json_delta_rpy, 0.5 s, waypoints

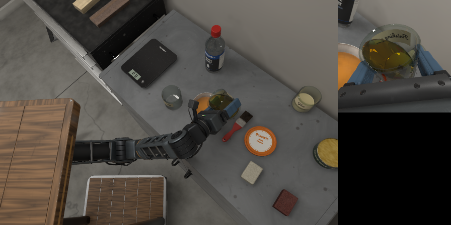R 505 -632 153, 69 -66 -30, -29 -63 72, 79. Camera 178 -544 932, 36 13 -92, 1 -99 -14

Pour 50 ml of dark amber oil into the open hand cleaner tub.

{"arm": {"position": {"x": 0.6, "y": 0.4, "z": 4.0}, "rotation": {"roll": -7.8, "pitch": 3.5, "yaw": -0.3}, "grip": 0.74}}
